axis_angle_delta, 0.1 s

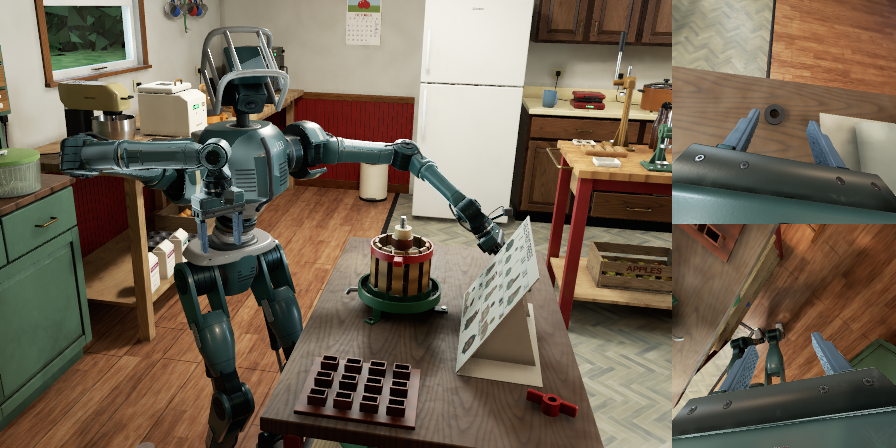R 364 -291 277, 1 1 -100, -5 -100 -1, 75. L 624 543 85, 61 35 -71, 50 -87 0, 66. Base. Camera 1507 -980 799, -70 63 -34, 67 74 2

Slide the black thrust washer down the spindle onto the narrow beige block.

right position: 0.0 0.0 0.0
left position: 0.8 1.5 -3.0; rotation: 0.27 -0.63 0.72 1.6
base: 0.0 0.0 0.0
